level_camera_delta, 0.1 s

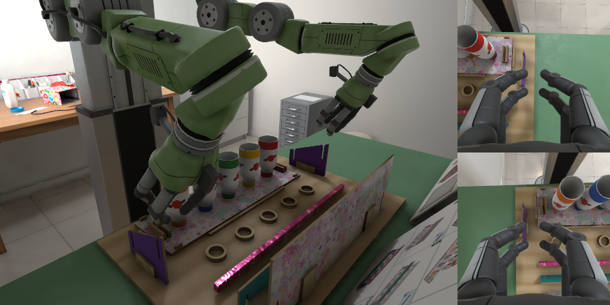R -96 269 412, -35 87 35, 70 0 71, 20, tips 19 -18 147, 18 17 147, -18 18 147, -18 -18 146. L 273 268 793, -36 87 35, 70 0 71, 19, tips 18 18 146, 18 -17 146, -18 -18 146, -18 17 146. Base. Camera 1257, 0 40 92, 100 1 0

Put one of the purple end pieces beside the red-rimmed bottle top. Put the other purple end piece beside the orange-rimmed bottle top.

R500500500500500500501i500500500m500500500r500500500 L499500501500500500501t500500499i500500500m500500500r500500500 B500500500
